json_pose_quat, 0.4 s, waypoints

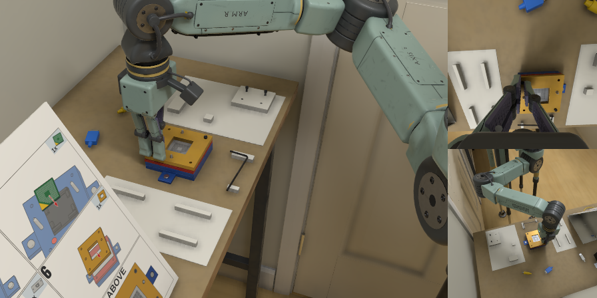R 663 -180 46, 0 0 -100, -29 -96 0, 5. Base. Camera 494 461 594, 6 -76 -64, -99 -10 3
{"arm": {"position": [0.663, -0.180, 0.046], "rotation": [0.001, 0.989, -0.146, -0.001], "gripper": 0.005}, "base": [0.000, 0.000, 0.000]}

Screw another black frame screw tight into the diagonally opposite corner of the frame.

{"arm": {"position": [0.666, -0.176, 0.046], "rotation": [0.001, 0.807, -0.591, -0.002], "gripper": 0.000}}
